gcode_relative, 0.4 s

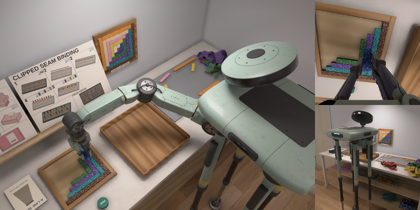R 521 561 103, -1 -1 -100, 24 -97 1, 21. Base. Camera -213 710 1203, 52 -42 -74, -61 -79 2

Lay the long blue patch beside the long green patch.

G91 G1 X-5.4 Y39.8 Z-36.3 A0.4 B0.2 C-7.3 S10.8
